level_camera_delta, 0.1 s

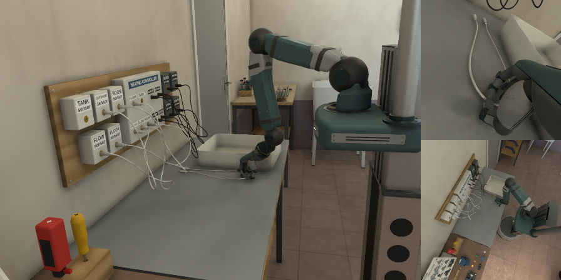R 121 568 1308, -13 99 -9, -58 0 82, 0, tips 18 35 106, 21 49 107, 7 44 66. Base. Camera 566, -2 28 96, 100 5 0

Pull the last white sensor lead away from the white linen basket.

R500472488498496496500t500508497i499494496m500500497 B500500500
